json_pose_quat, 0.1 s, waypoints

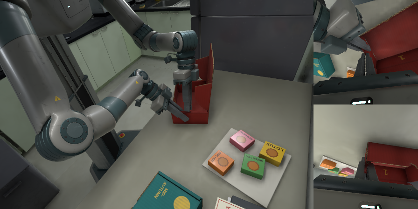R 496 -177 40, 63 -5 -77, 7 100 0, 8. L 510 -173 92, -3 -29 -96, 42 87 -27, 4. Base. Camera 524 -706 585, -19 74 -65, 98 10 -18
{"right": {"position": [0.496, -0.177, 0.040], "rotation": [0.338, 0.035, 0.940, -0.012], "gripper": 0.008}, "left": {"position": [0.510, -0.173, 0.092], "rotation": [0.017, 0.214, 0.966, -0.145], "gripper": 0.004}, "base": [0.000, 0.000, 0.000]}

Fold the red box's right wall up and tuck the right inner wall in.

{"right": {"position": [0.496, -0.178, 0.037], "rotation": [0.332, 0.035, 0.943, -0.011], "gripper": 0.004}, "left": {"position": [0.511, -0.176, 0.083], "rotation": [0.020, 0.212, 0.966, -0.146], "gripper": 0.001}}
